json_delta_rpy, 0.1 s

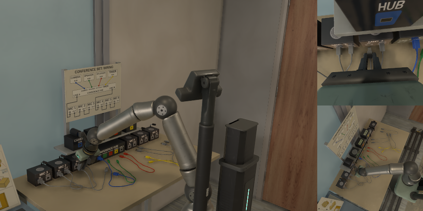R 596 186 36, 50 0 -87, 0 -100 -1, 14. Base. Camera -650 1101 806, 62 -73 -28, -76 -65 4

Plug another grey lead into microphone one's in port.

{"arm": {"position": {"x": 2.7, "y": 0.7, "z": 0.5}, "grip": 0.00}}
